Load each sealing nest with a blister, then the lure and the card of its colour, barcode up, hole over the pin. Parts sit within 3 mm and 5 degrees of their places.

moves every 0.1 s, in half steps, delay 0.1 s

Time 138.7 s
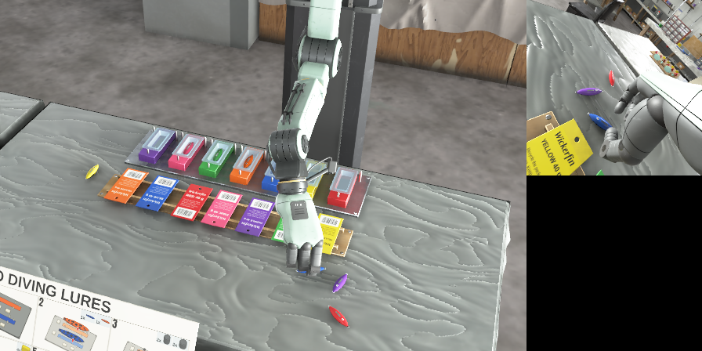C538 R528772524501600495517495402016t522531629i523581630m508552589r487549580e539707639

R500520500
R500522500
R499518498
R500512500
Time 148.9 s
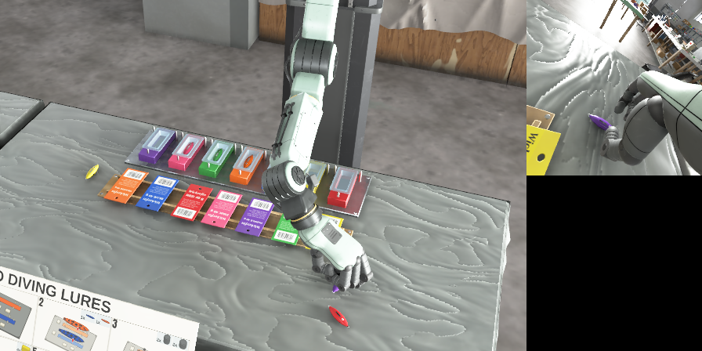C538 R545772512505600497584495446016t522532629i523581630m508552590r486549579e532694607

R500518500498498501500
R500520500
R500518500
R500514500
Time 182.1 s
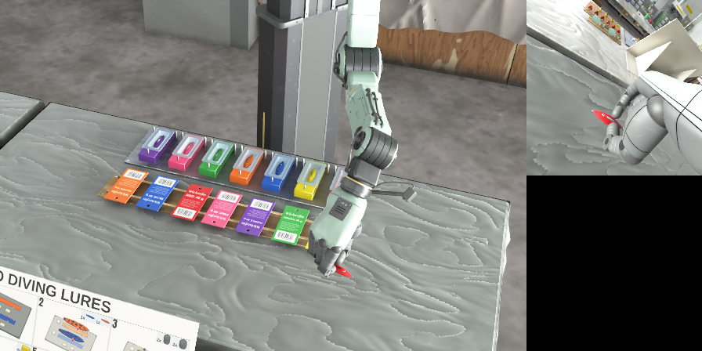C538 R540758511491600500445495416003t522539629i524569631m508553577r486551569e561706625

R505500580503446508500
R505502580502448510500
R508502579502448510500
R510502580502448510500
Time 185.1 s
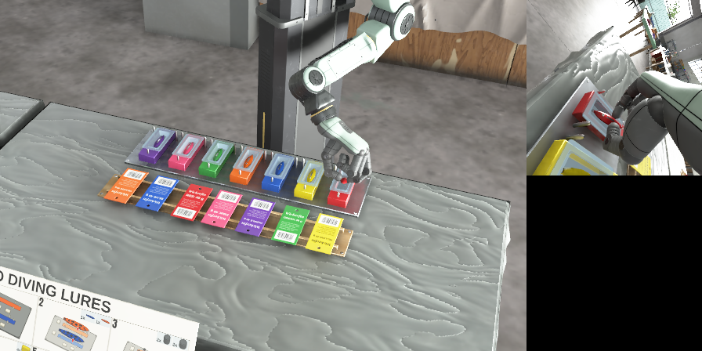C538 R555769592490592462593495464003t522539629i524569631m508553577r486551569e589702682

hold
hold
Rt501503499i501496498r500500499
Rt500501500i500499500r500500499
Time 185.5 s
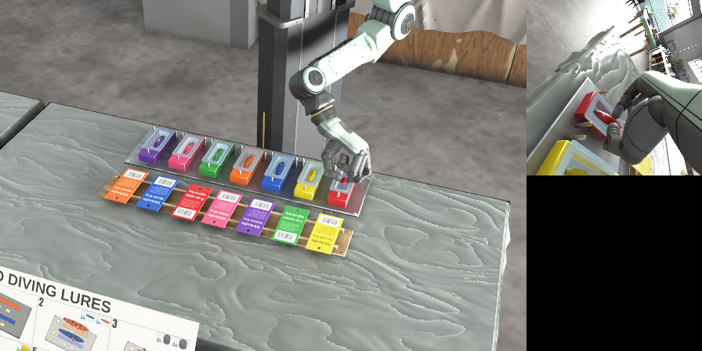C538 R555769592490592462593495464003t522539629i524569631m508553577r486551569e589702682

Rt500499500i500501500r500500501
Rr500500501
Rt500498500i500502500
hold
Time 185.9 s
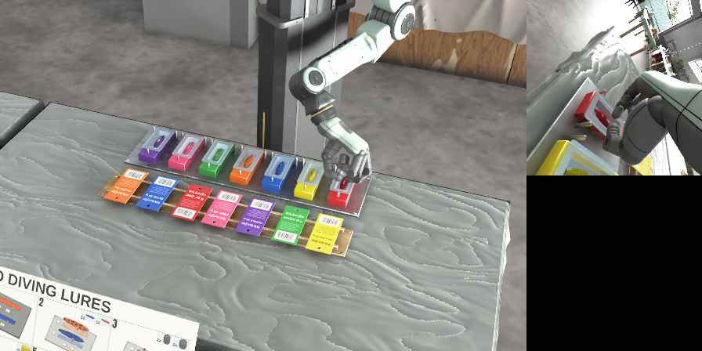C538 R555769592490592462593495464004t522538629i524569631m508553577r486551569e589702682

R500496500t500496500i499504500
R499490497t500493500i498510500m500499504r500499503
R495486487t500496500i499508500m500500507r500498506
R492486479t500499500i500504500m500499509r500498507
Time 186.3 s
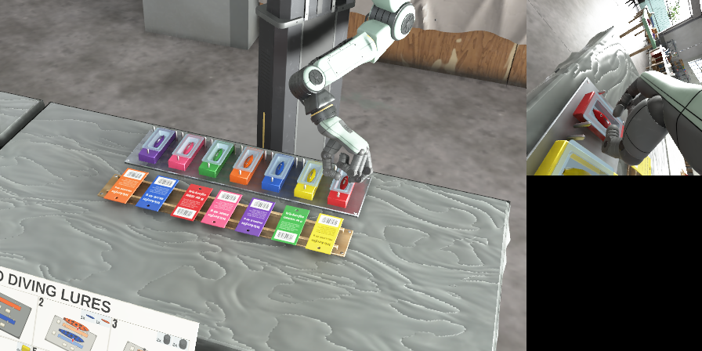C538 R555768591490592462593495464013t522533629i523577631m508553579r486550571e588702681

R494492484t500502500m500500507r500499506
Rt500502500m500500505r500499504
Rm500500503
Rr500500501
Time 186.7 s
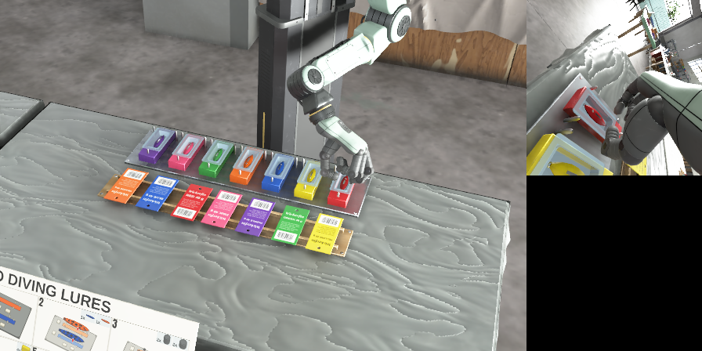C538 R554767589490592462593495464012t522534629i524579631m508552588r486548579e586703681

Rr500500501
R500498500
R500494500
R500488500
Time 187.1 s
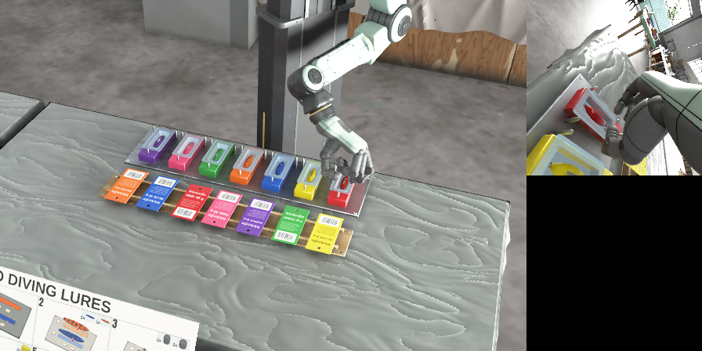C538 R554767589490592462593495464012t522535629i524579631m508552589r486548580e586703681

R500480500
R500470500
R500468500
R500474500
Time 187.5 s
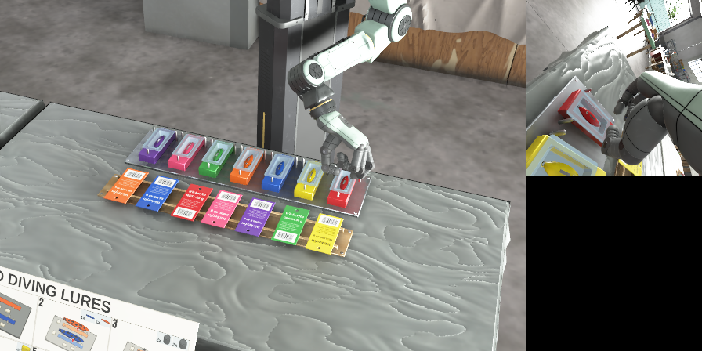C538 R554761589490592462593495464012t522535629i524579631m508552589r486548580e587703681

R500484500
hold
hold
hold
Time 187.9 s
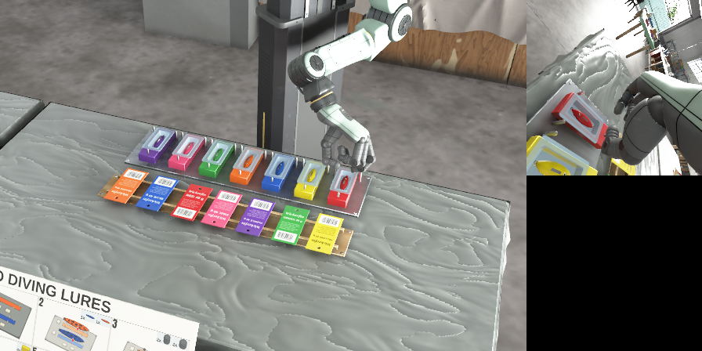C538 R554758589490592462593495464012t522535629i524579631m508552589r486548580e587702681

Rt500499501i499501502m500500501
Rt501492510i499510512m499501514
Rt501477519i501528519m498514538
Rt501466517i503537514m498549554
Rt498466508i506528505m501563542
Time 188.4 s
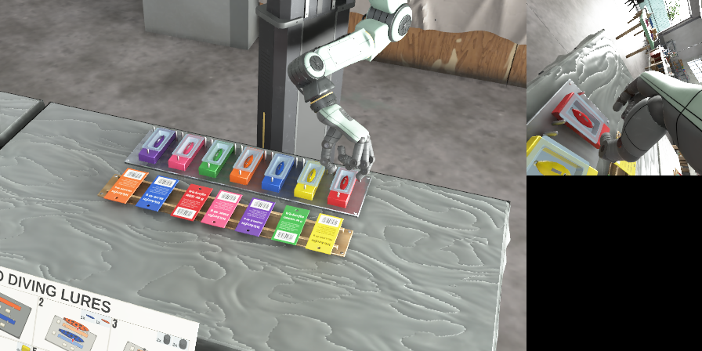C538 R554758589490592462593495464043t523518645i523601649m506559620r486548580e587702681

Rt498477500i507513500m502549517
Rt497490499i505506499m502526502
Rt498495499i502504499m501513500
hold
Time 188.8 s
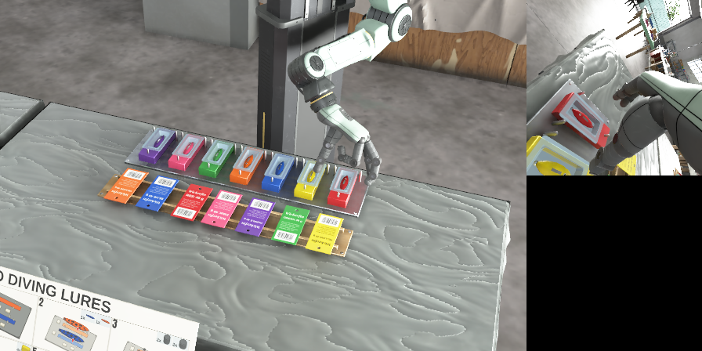C538 R554758589490592462593495464115t520488648i531624650m508623650r486548580e587703681

R495500496503500499500t500503501i500496501m500494500
R487500486505500498500t500507501i500492501m500489500
R471500470510498498500t500510501i500490500m500489500
R452498454515498495500t500510500i500491499m500491500
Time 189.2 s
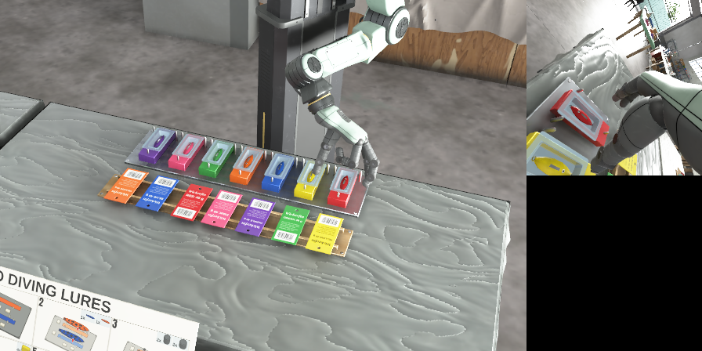C538 R551758586491593465593496465101t520495649i530616650m508614650r486548580e582705676

R439498439520498493500t500510500i500491500m500491500
R436498436521498492500t500510500i500490500m500490500
R434500435521498492500t500511500i500490500m500490500
R436502436522498494500t500510500i500490500m500495500
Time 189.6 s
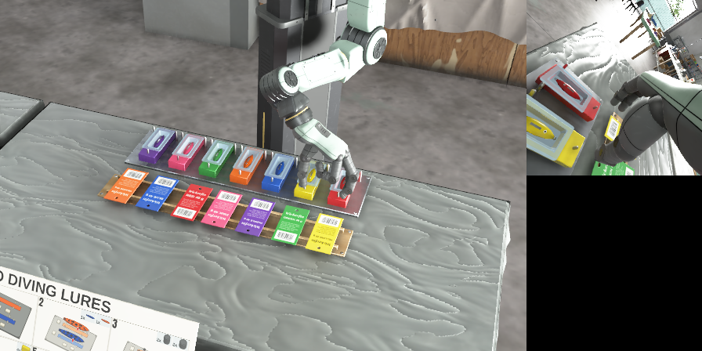C538 R537759573497598480594495465075t520508649i530603650m508602650r486548580e564710656

R440510437521496496500t500503500i500496500m500495500
R441520440519496495500t500502500i500497500
R446528447518498494500t500502500
R462528462512500497500t500503500
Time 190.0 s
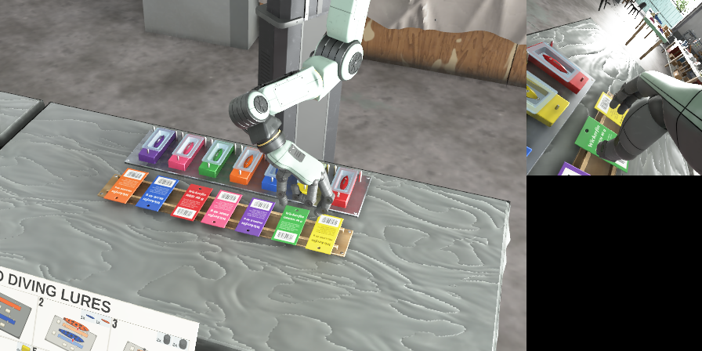C538 R526762562501600494594497467065t520513649i530598650m508597650r486548580e550708639

R477522477507500499500i500498500m500497500r500500499
R491510492t500499500i500499500m500499500r500501500
Rt500501500
Rr500500501
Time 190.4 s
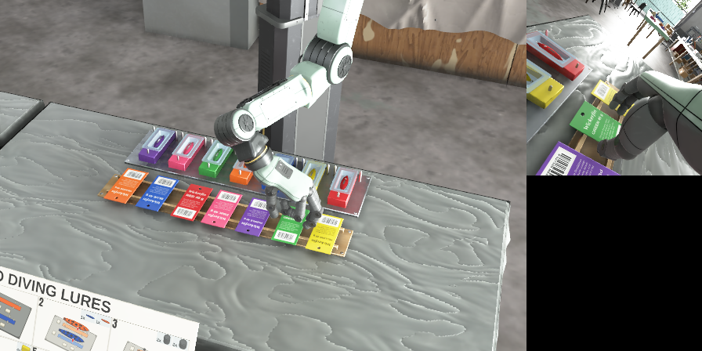C538 R521766558503600499594497467062t520515649i530596650m508596650r486549579e543705630

hold
R500504500
R500512500500498500500
R502516501500496500500
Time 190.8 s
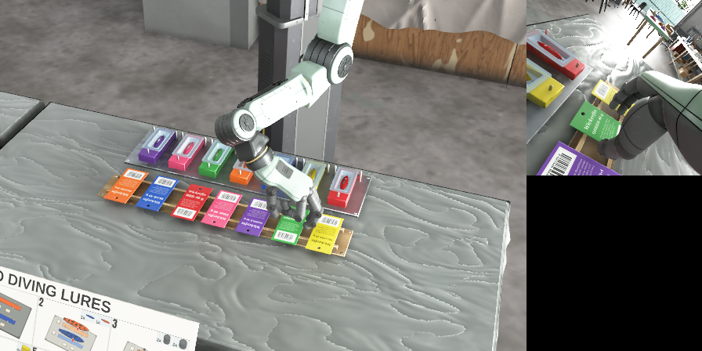C538 R521767558503600499595497468061t520516649i530596650m508596650r486548580e543705630

R502518501
R500518500
R500516500
R500512500
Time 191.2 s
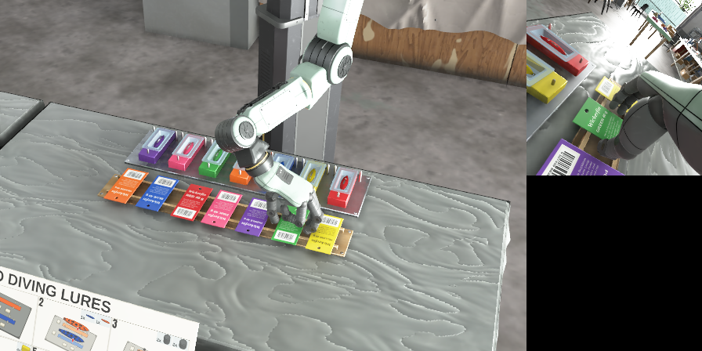C538 R522771558503600499595497469061t520516649i530596650m508596650r486548580e543705629

hold
hold
Rt499501500i500499500m500498500
R500504500t500504500i500496500m500495500
Rt500505500i500495500m500494500
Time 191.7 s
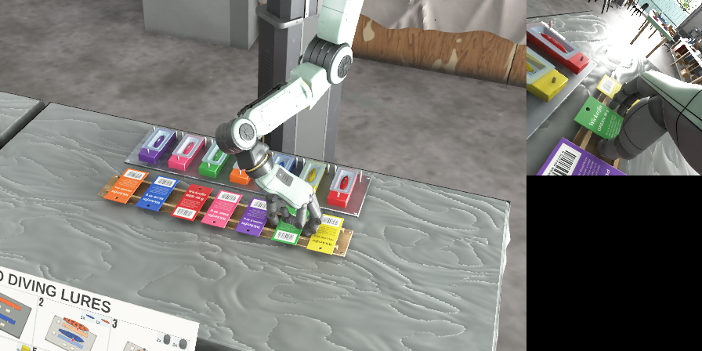C538 R522771558503600499595497469061t520516649i530596650m508596650r486548580e543705630

Ri500495500
Rt500501500i501500500m500499500
Rt500502499m500499499r500500498
Rr500500497
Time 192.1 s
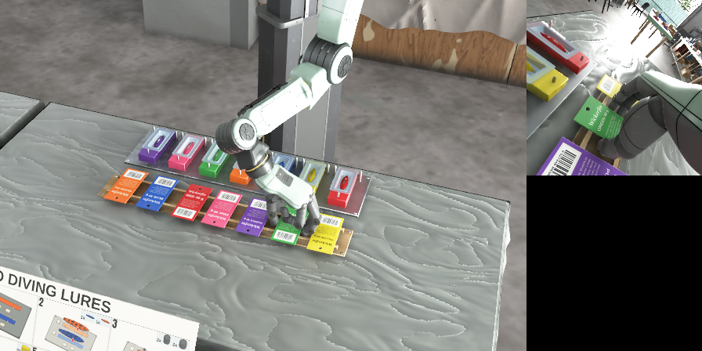C538 R522772558502600499595498469056t520516649i531592650m508591650r486548580e543705629

Rt500504500i500498500m500498500r500500497
R500500500m500498500r500500497
R500488500
R500472500
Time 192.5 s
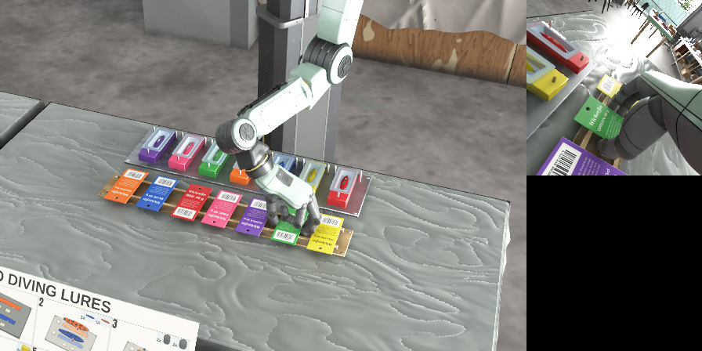C538 R522771558502600499595497469055t520517649i531592650m508591650r486548576e543705629

R499454502
R498442504500504500500
R493452510500514500500
R488472519501528498500
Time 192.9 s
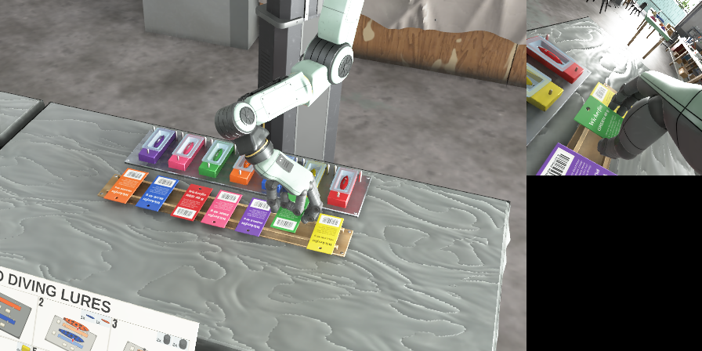C538 R521760559502600498593497464055t520517649i531592650m508591650r486548575e544706632

R478488532501546498500
R469496541500558500500
R466500549500566500500
R466500551500570500500
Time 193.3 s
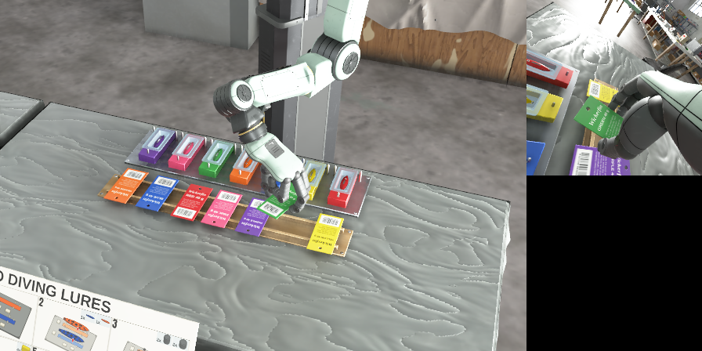C538 R515758567503600498571497429055t520517649i531592650m508591650r486548575e551709644

R464500548500572500500
R464502548502572501500
R464502550501572503500
R464502550501572503500
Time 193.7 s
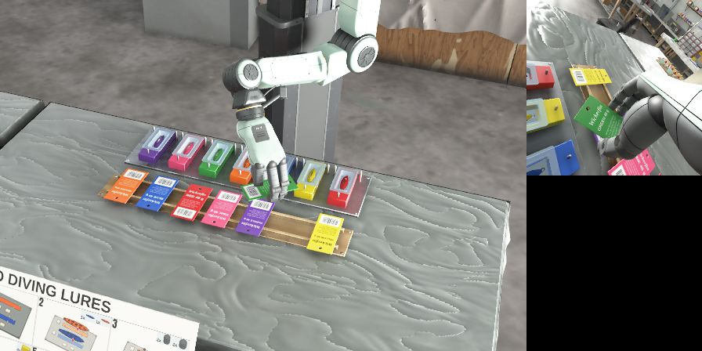C538 R507758578502600497523497403055t520517649i531592650m508591650r486548575e565710655

R464500550501572503500
R464500550501570503500
R464502550501572503500
R463502547501572503500
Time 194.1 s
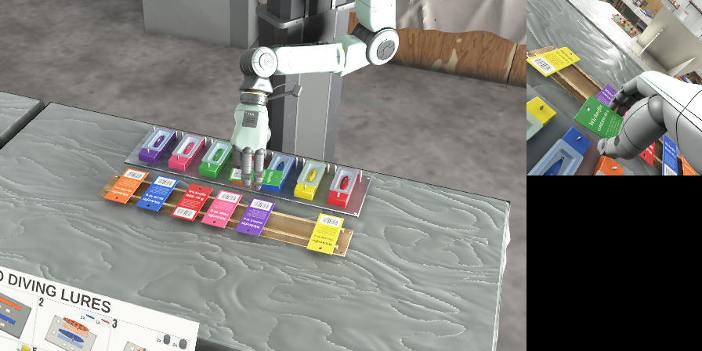C538 R499758589500600497469497405055t520517649i531592650m508591650r486548575e578708663

R465502546501568503500
R465500546501566503500
R467500542502564501500
R468500541502562501500
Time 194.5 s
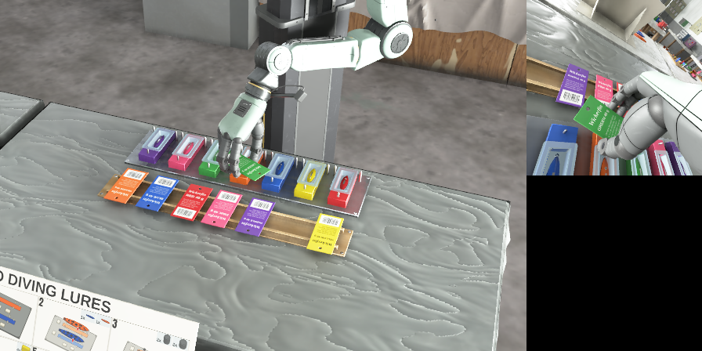C538 R492758598499600497430497428055t520517649i531592650m508591650r486548575e585706666

R468502541501560503500
R470502540503560503500
R470500540504560502500
R467500542502562501500
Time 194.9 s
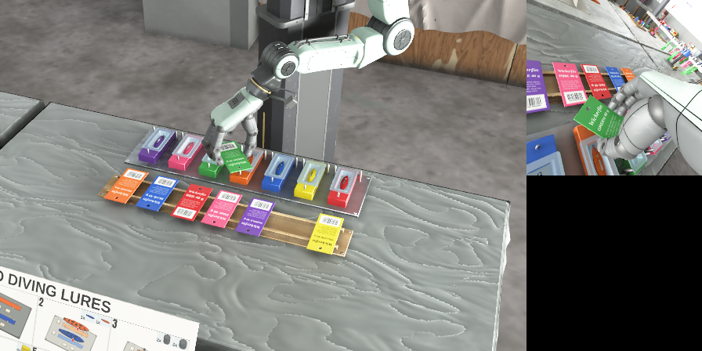C538 R484758608497600498404497473055t520517649i531592650m508591650r486548575e585706669

R467502542502564501500
R468502541502562501500
R469502537504558502500
R475508528504544500500
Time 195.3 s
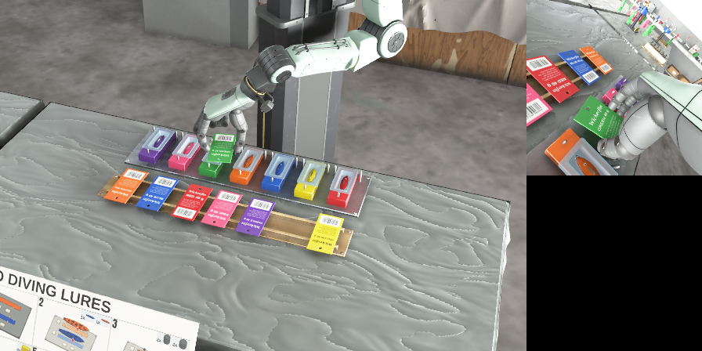C538 R477758617497600499402497519055t520517649i531592650m508591650r486548575e580707666

R483518519503528499500
R491524511502516501500
R498524504
R500516500
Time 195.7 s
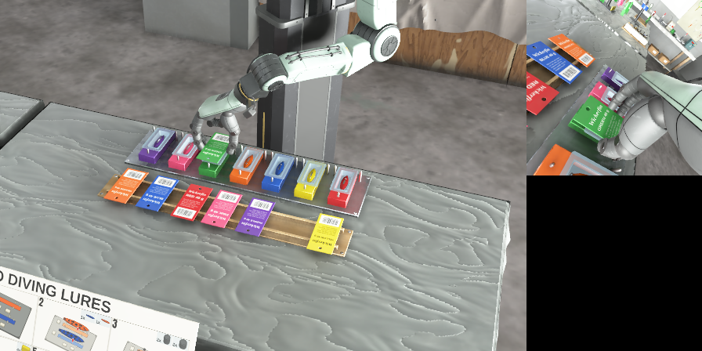C538 R475763620497600501406497533055t520517649i531592650m508591650r486548575e577708664

hold
hold
hold
R500502500502498501500
R500504500
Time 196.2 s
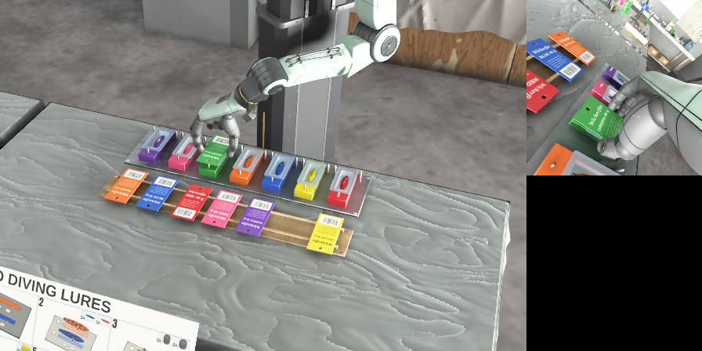C538 R475764620496600501405496532055t520517649i531592650m508591650r486548575e577708664

R500506500502498501500
R500508500
R500512500
R500516500t499503500r500501500
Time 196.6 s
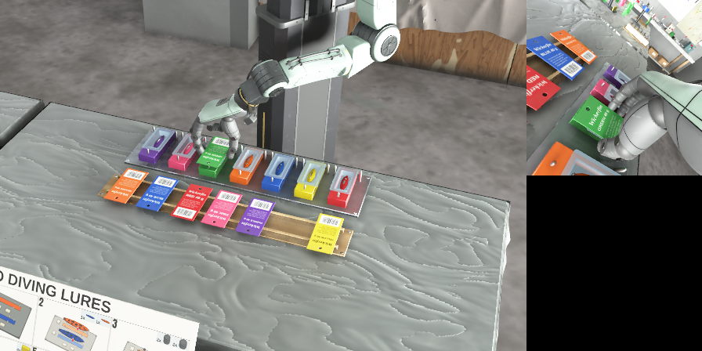C538 R475765620496600502405496531055t520517649i531592650m508591650r486548575e577708664

R500514500
R500508500
hold
hold
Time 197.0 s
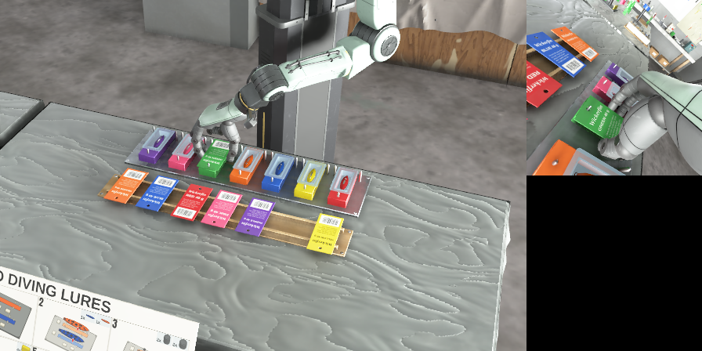C538 R475768620496600502405496531057t519516649i531592650m508592650r486549575e577708664

hold
Rt500501500i500499500m500499500
Rt500499500i500501500m500501500
hold
Rt500499500i500502500m500501500
Rt500499500m500501500
Rt500497500i500503500m500503500
R500496500t500498500i500504500m500504500r500500501
R500484500t501500500i500503500r500499503
R500470496t500502500r500499503
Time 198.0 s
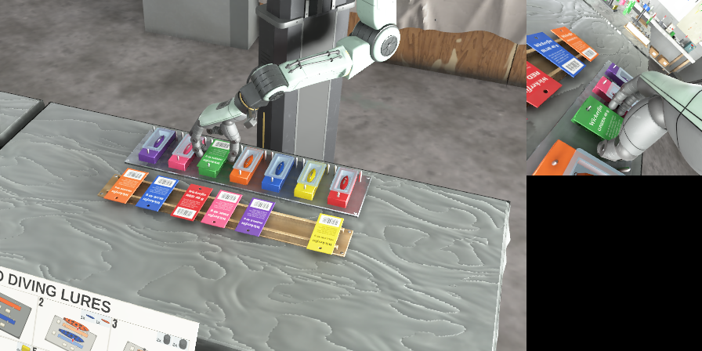C538 R475766620496600502405496531063t519514649i531597650m508596650r486549577e577708664

R500458489r500499503
R504458476
R506474450r500500501
R508490425
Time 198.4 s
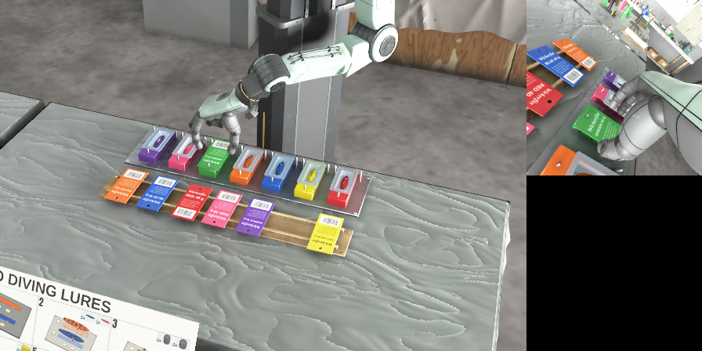C538 R475759616496600502405495531062t519516649i531597650m508596650r486548579e575708664

R511498403499502497500
R513500388
R513502382
R513510388
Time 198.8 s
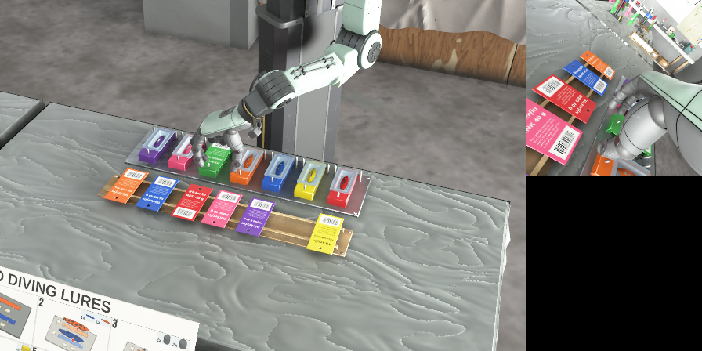C538 R478759590496600502405496532062t519516649i531597650m508596650r486548580e561710653

R513524403
R511534422496500498500
R507530448
R503522473
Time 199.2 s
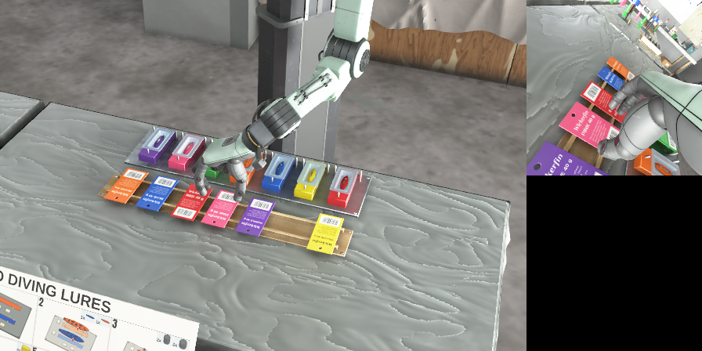C538 R481765573497600502406496533062t519516649i531597650m508596650r486548580e555709641

R500510489
R499502497
hold
hold
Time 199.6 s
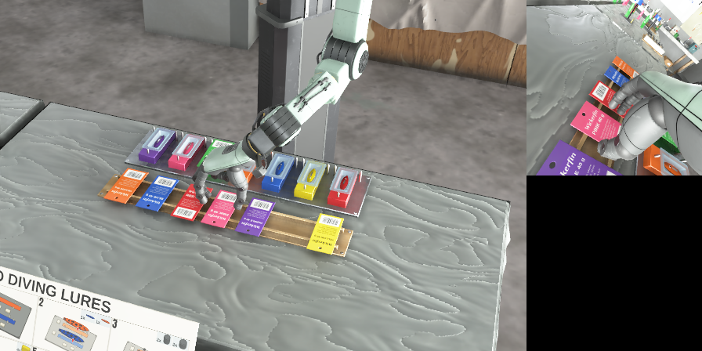C538 R481766572497600501405497532062t519516649i531597650m508596650r486548580e554709640

R502506501
R502514501
R499518502
R500518500
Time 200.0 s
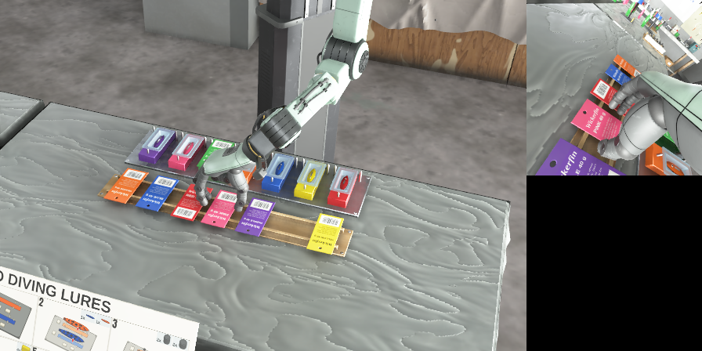C538 R481768572497600501405497532062t519516649i531597650m508596650r486548580e555709641

R500516500
R500514500
hold
hold
